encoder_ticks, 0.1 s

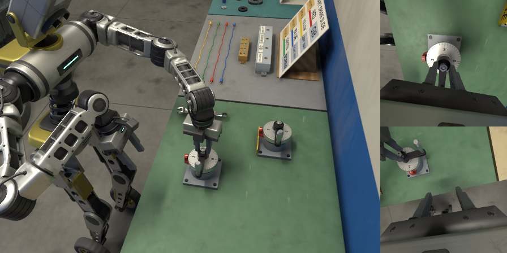R joints 69 49 -57 130 -112 101 62, 408 -169 1071, 38 6 -92, 15 -99 0, 58. L joints 83 -3 -79 45 -103 93 138, 555 -9 991, 0 0 -100, 100 2 0, 27. Torso joints 471. Base. Camera 798 -647 1780, -29 64 -71, 93 37 -4
2831,2610,1397,3524,779,3202,2750,58,2989,2018,1145,2565,877,3101,3620,27,471,0,0,2048

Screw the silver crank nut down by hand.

2831,2610,1397,3524,779,3202,2750,58,2989,2018,1146,2566,877,3101,3632,27,471,0,0,2048
